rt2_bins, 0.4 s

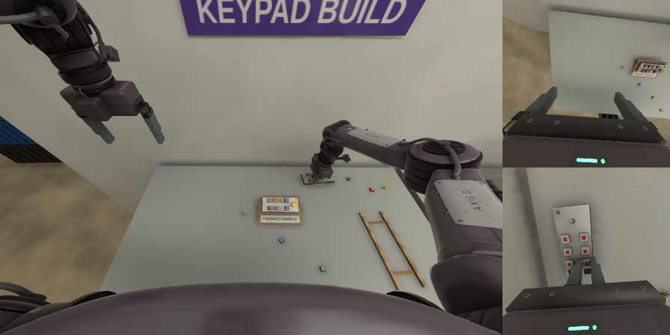R 591 -307 34, 0 0 -100, -100 -10 0, 15. L 431 276 431, 0 0 -100, 0 -100 0, 110. Base. Head 0 51. Camera 132 0 695, 62 0 -78, 0 -100 0

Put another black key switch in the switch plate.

0 127 128 123 128 128 129 255 128 129 128 128 128 128 0 128 128 128 128 128
